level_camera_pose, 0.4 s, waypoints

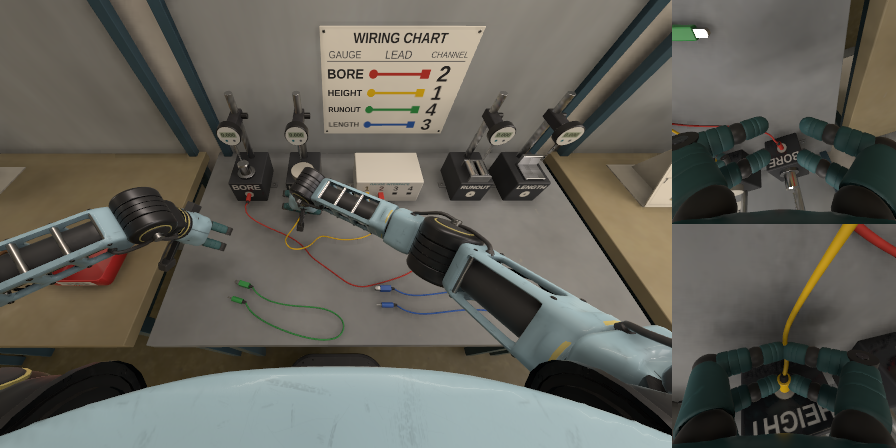R -105 603 457, -20 88 43, -97 -24 3, 0, tips 19 -5 107, 19 5 107, -19 11 108, -19 -11 107. L -309 507 301, -7 91 41, -95 -19 26, 26, tips 19 21 109, 19 -21 109, -19 -21 109, -19 21 109. Base. Head 0 57. Camera 619, 0 84 54, 100 0 0
R474651364480588543403476503000t500500500i500500500m500500500r500500500 L423627325493591541405481526026t500500500i500500500m500500500r500500500 B500500500 E500500

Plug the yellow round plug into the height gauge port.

R474651364480588542403476503000t500512490i500483483m500481482r500518482 L423627326493591540405481526026t500501500 E499500
